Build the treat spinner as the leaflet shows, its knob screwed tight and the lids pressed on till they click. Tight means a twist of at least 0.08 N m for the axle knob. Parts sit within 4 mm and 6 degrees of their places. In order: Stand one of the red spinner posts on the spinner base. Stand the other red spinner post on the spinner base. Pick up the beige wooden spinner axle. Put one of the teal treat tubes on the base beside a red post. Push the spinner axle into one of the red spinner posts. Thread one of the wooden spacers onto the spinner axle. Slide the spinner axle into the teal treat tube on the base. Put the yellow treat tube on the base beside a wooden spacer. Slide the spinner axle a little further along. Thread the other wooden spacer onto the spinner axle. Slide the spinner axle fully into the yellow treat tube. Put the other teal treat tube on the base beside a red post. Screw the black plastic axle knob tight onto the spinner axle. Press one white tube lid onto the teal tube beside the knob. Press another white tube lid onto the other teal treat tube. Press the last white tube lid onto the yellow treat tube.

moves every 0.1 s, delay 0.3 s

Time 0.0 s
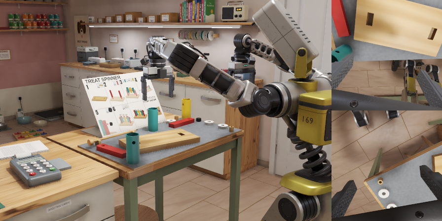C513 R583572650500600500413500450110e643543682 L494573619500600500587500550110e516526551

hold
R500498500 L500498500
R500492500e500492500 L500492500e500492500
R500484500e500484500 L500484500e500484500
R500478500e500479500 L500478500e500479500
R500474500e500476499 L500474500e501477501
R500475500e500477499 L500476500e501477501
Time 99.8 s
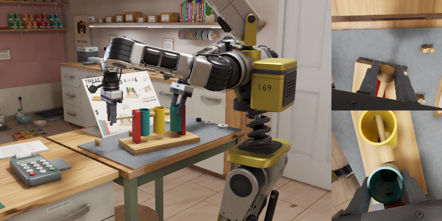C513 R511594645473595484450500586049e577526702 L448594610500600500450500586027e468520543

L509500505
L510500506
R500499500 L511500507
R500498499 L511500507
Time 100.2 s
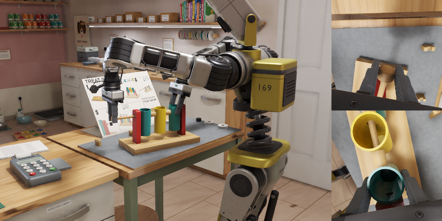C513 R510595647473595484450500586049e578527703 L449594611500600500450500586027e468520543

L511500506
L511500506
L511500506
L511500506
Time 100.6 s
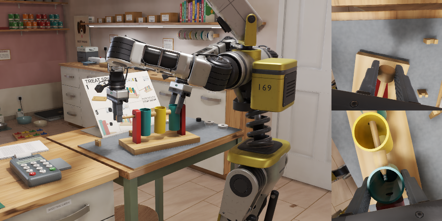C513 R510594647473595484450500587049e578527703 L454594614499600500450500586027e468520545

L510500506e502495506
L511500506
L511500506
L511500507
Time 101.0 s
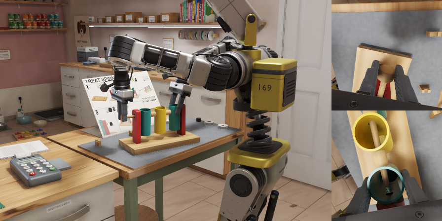C513 R510594647473595484450500586049e578527703 L459595616499600500450500586027e469519547

L512500507500501500500
L513500508
R499500499 L508500505
R498500499
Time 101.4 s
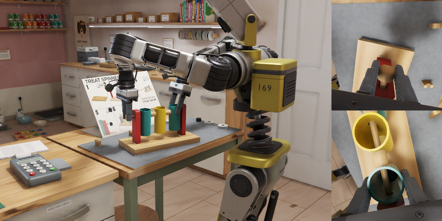C513 R510594647473595484450500586049e578527703 L463595619500600500450500587027e469518550

L500500499
hold
hold
hold
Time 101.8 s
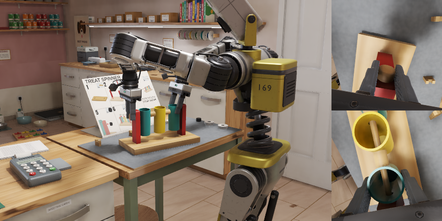C513 R510594647473595485450500587049e577527702 L466595621500600500450500587027e470517552

R500500500500500500517
hold
hold
hold
hold
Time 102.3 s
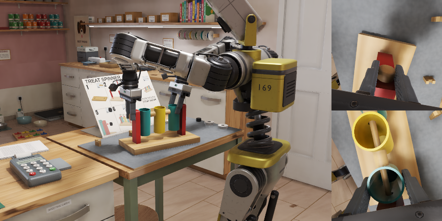C513 R510594647473595484450500586065e577527702 L466595621500600500450500587027e470517552

hold
hold
R505485502
R510469506500499500500e516483502
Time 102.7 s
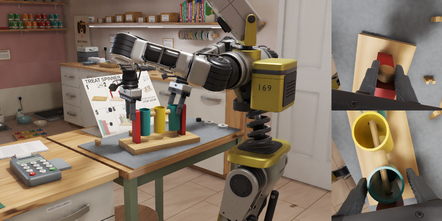C513 R510594647473595484450500586066e577527702 L466595621500600500450500587027e470517552

R515461519502498498500
R520464532503497496500
R522480545503496496500
R524499554504495495495
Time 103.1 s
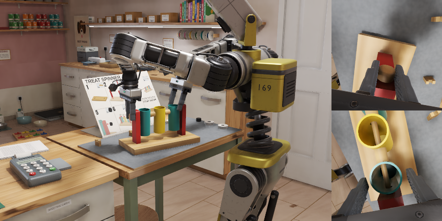C513 R511588648473595484449500586066e581523703 L466595621500600500450500587027e470517552

R525514558504495495500
R524520558504495495495e533512504
R523524557504496495500e528511502
R522525556504496495495e523512501
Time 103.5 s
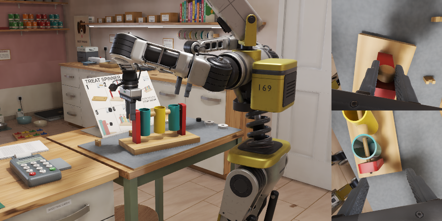C513 R520579666479597488445498583061e596522706 L466595621500600500450500587027e470517552

R521528555504496495500e517511500
R521528555504495495497
R521529554504495495500 L500499500
R521530553503495495500
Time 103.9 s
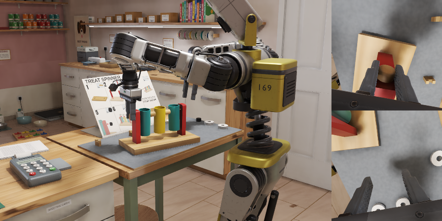C513 R530588690486599492439498579051e608528707 L466595621500600500450500587027e470517552

R520532553503496495500
R519531551504496495500
R515525540503496496500
R510517527502497497500
